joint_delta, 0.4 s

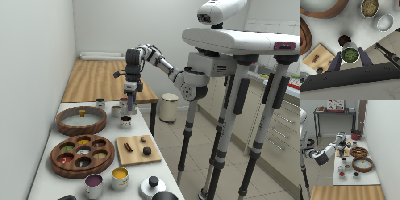R joints 71 109 -69 130 -62 93 -85, 569 -2 110, 0 0 -100, -53 -85 0, 51. Torso joints 566. Base. Camera 827 805 485, -37 -85 -38, -93 37 7

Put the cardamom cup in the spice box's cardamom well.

R343506426344455509498493 T501 B500500500
